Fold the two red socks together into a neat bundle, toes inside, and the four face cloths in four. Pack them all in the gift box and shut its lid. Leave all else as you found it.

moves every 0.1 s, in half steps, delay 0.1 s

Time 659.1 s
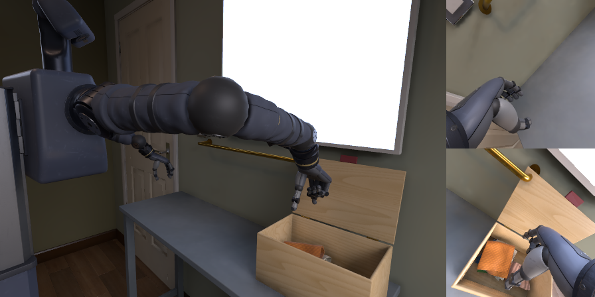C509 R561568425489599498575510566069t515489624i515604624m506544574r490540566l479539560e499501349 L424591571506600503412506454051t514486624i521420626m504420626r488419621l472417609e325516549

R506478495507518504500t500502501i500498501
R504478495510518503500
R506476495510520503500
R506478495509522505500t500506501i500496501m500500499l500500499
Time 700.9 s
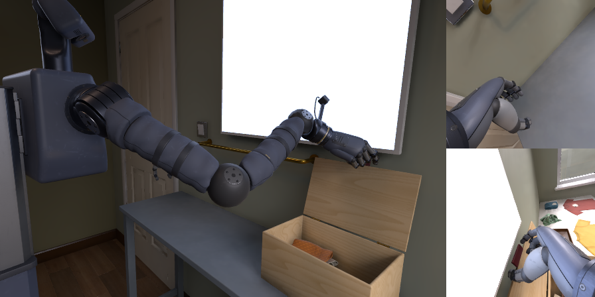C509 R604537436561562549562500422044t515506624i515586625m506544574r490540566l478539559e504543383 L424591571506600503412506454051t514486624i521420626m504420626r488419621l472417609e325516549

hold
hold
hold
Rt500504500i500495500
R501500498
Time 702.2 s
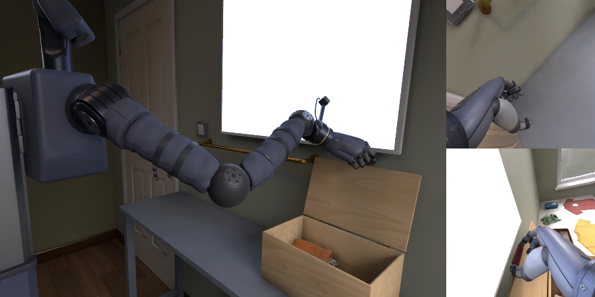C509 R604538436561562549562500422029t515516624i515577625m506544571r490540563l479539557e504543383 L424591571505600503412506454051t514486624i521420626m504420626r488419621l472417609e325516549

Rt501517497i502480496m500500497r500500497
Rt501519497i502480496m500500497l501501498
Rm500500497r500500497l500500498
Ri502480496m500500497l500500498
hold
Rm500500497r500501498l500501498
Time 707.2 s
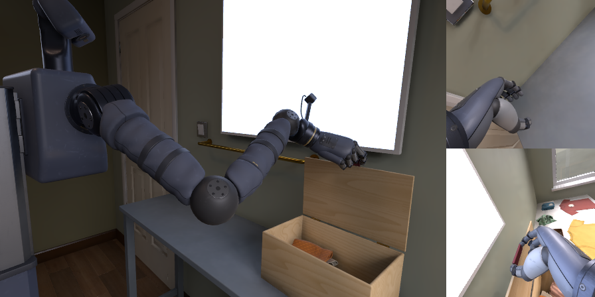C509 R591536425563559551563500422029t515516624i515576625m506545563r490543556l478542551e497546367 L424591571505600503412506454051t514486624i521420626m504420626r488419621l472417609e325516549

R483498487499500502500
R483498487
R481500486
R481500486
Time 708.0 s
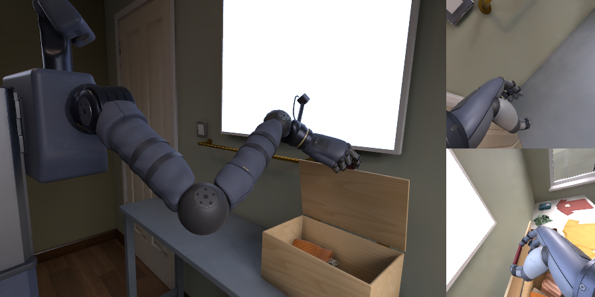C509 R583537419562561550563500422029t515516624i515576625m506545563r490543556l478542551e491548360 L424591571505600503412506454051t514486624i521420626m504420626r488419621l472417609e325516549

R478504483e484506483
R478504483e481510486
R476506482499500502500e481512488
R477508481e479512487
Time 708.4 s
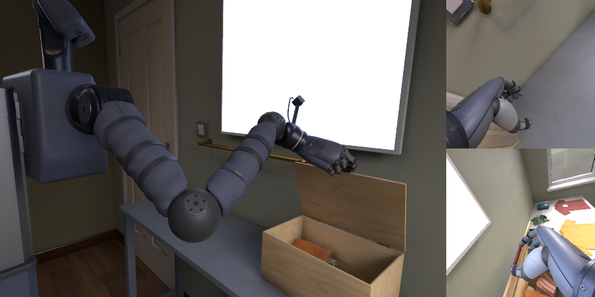C509 R579539416562561550563500422029t515516624i515576625m506545563r490543556l478542551e488550357 L424591571505600503412506454051t514486624i521420626m504420626r488419621l472417609e325516549

R477508481e477514487
R475510480e475514486
R475512480499500502500
R476512482
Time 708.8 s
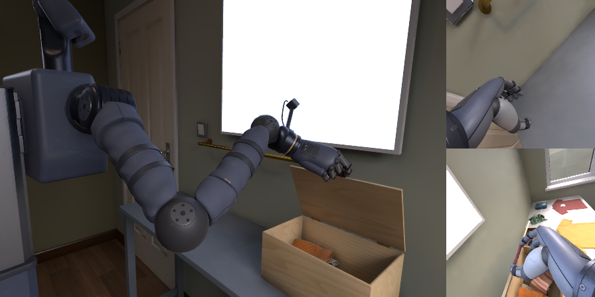C509 R574541412561561550563500422029t515516624i515576625m506545563r490543556l478542551e483553355 L424591571505600503412506454051t514486624i521420626m504420626r488419621l472417609e325516549

R476512482498500501500
R476514482
R476516482
R477516481
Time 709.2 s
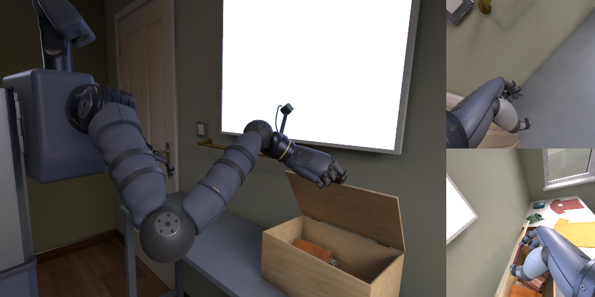C509 R570545408561562549563500422029t516516624i515576625m506545563r490543556l478542551e477556352 L424591571505600503412506454051t514486624i521420626m504420626r488419621l472417609e325516549

R476518482499500502500
R478520483e470508487
R478520483e469508487
R478522483e468508488
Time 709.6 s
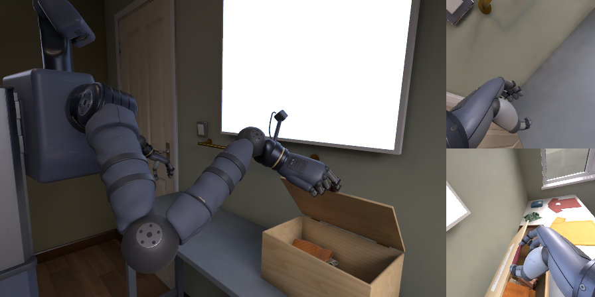C509 R565549404560563549563500422029t516516624i515576625m506545563r490543556l478542551e470559350 L424591571505600503412506454051t514486624i521420626m504420626r488419621l472417609e325516549

R479522486499500502500
R481524486
R481524486
R483524487499500502500
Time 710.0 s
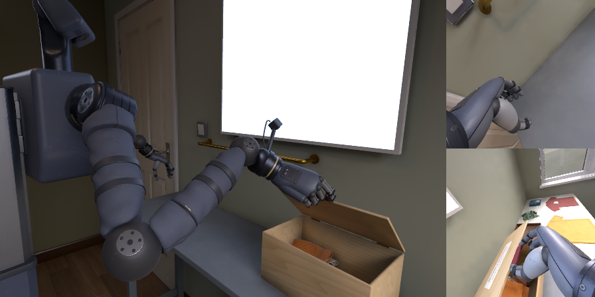C509 R561555401560564549563500422029t516516624i515576625m506545563r490543556l478542551e463561348 L424591571505600503412506454051t514486624i521420626m504420626r488419621l472417609e325516549

R485524487
R485526487
R484528489498500501500
R486528490e475502493
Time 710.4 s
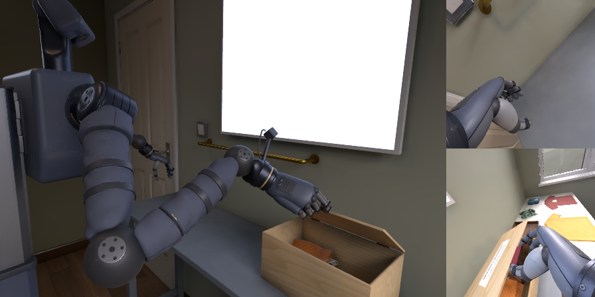C509 R557560398559564548563500422029t516516624i515576625m506545563r490543556l478542551e456563347 L424591571505600503412506454051t514486624i521420626m504420626r488419621l472417609e325516549

R488528490e477502493
R490526493e478504498
R490526493e479504500
R492526493499500502500e479504500
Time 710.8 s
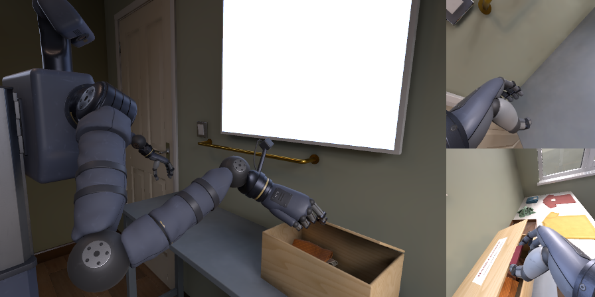C509 R555567396559565548563500422028t516517624i515576625m506545563r490543556l478542551e450564346 L424591571506600503412506454051t514486624i521420626m504420626r488419621l472417609e325516549

R492526493e483504501
R492526493e484504499
R493526496e485504500
R495524496499500502500
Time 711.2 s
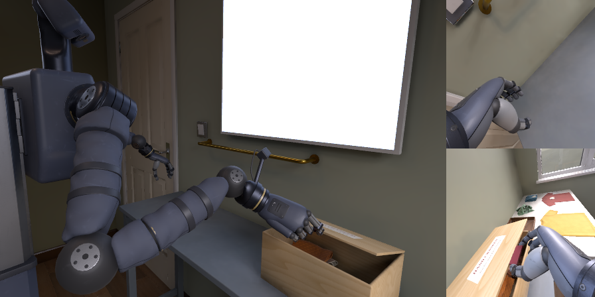C509 R553573394558566548563500422029t516516624i515576625m506545563r490543556l478542551e446565346 L424591571506600503412506454051t514486624i521420626m504420626r488419621l472417609e325516549

R495522496
R497522497
R496522499
R496520499
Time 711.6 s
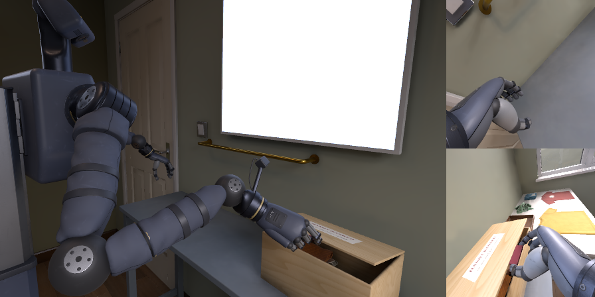C509 R552578393558566547563500423029t516516624i515576625m506545563r490543556l478542551e443566346 L424591571506600503412506454051t514486624i521420626m504420626r488419621l472417609e325516549

R498518499
R498518499
R500516500499500502500
R500514500e500498500
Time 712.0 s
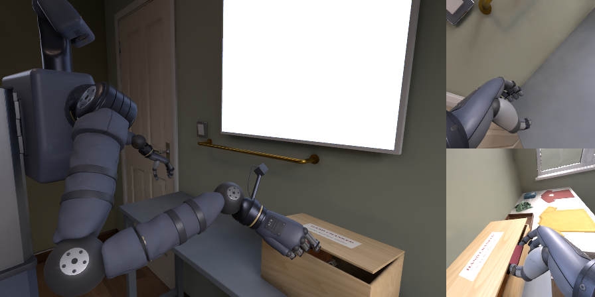C509 R551582393558566547563500423028t516517624i515576625m506545563r490543556l478542551e441568347 L424591571506600503412506454051t514486624i521420626m504420626r487419621l472417609e325516549

R500512500e498498499
R500512500e498502501
R500510500e497504503
R500508500e499502504
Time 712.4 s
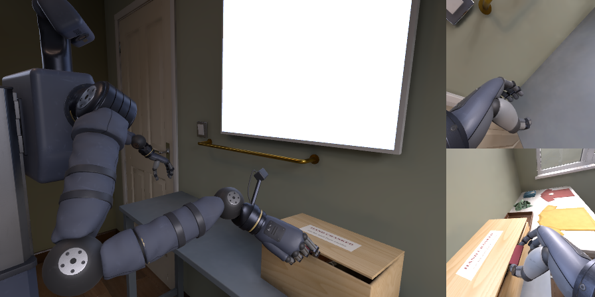C509 R551585393558567547563500422028t516516624i515576625m506545563r490543556l478542551e440568348 L424591571506600503412506454051t514486624i521420626m504420626r488419621l472417609e325516549

R500506500e499500502
Re502500501
hold
hold
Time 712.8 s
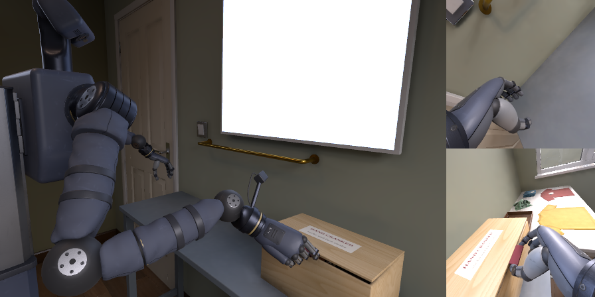C509 R551587393557567547563500422028t516516624i515576625m506545563r490543556l478542551e439568348 L424591571506600503412506454051t514486624i521420626m504420626r488419621l472417609e325516549

hold
R501500502
R501502502
R502504501
hold
R501502502
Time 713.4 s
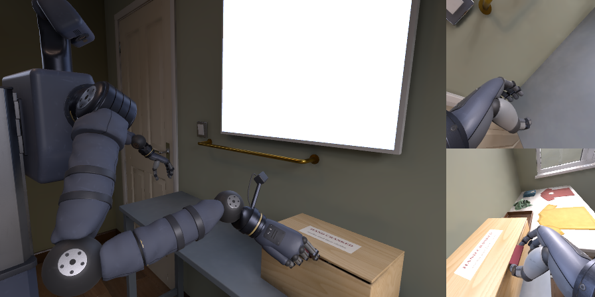C509 R551587393557567547563500422029t515516624i515576625m506545563r490543556l478542551e439568348 L424591571506600503412506454051t514486624i521420626m504420626r488419621l472417609e325516549

R501504502
hold
R501502502
R501502502
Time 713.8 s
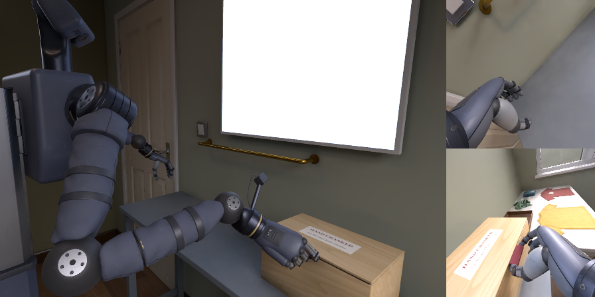C509 R551588393557567547563500422029t515516624i515576625m506545563r490543556l478542551e439568348 L424591571506600503412506454051t514486624i521420626m504420626r488419621l472417609e325516549

R502504501
R502504501
R501504502
hold
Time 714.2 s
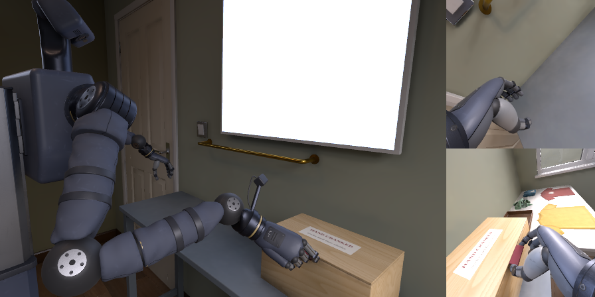C509 R551588393557567547563500422029t515516624i515576625m506545563r490543556l478542551e439569349 L424591571506600503412506454051t514486624i521420626m504420626r488419621l472417609e325516549

R501504502
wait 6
Rt501512498i501488498
Rt500502500i500498500
R502502501498500499500t500499500i500501500
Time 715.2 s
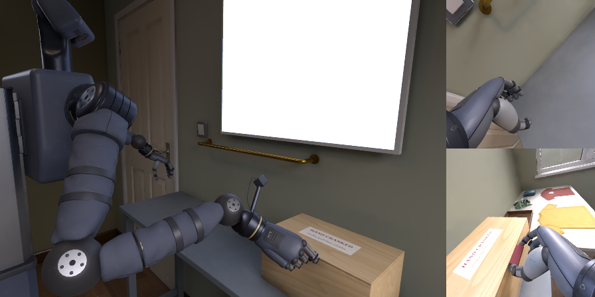C509 R551589393558567547563500422029t515516624i515576625m506545563r490543556l478542551e439569349 L424591571506600503412506454051t514486624i521420626m504420626r488419621l472417609e325516549

Rt500498500i500502500
R502502501t500498500i500502500
hold
Rt500496500i500504500m500499502r500499502l500499501
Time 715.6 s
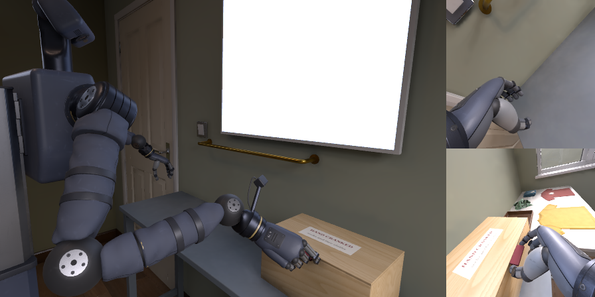C509 R551589393558567547563499423033t515514624i515579625m506545563r490543556l478542551e439569349 L424591571506600503412506454051t514486624i521420626m504420626r488419621l472417609e325516549

Rm500499506r500498503l500498504
R498498499t500495500i500506500m500498507r500497504l501497504
R498496499t500496500i500505500m500499507r500499506l501499505
R493494494499500502500t500495500i500505500m500500505r500500504
